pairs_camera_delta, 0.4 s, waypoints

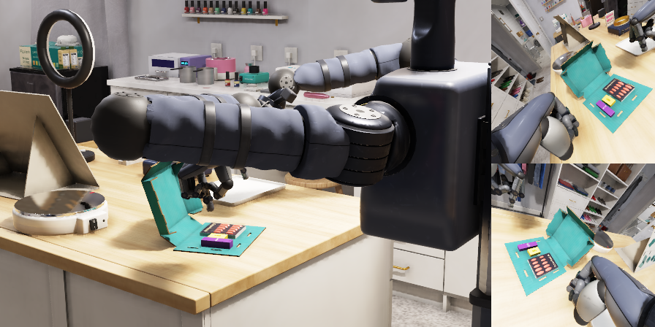R -1 23 1792, 5 100 6, -97 7 -21, 0, tips 21 44 80, 18 47 124, 6 43 74, -10 40 67, -22 39 60. L -65 79 1503, 11 92 37, 84 11 -54, 0, tips 22 -45 82, 17 -50 125, 6 -44 75, -10 -40 67, -23 -38 63. Base. Camera 538, -2 -97 -23

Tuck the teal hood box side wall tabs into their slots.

R: position x=+3 y=+27 z=-51 rotation rx=+2.1 ry=-18.5 rz=+3.6 thumb thumb_x=+0 thumb_y=+1 thumb_z=+1 index index_x=-1 index_y=+0 index_z=+0 middle middle_x=+1 middle_y=+0 middle_z=+0 ring ring_x=+0 ring_y=+0 ring_z=+0 little little_x=+0 little_y=+0 little_z=+1 | L: position x=-48 y=-70 z=+37 rotation rx=-3.6 ry=+6.4 rz=+4.5 thumb thumb_x=-1 thumb_y=+1 thumb_z=-1 index index_x=+1 index_y=+2 index_z=-1 middle middle_x=+0 middle_y=+0 middle_z=-1 ring ring_x=+0 ring_y=+0 ring_z=+0 little little_x=+1 little_y=-1 little_z=-3
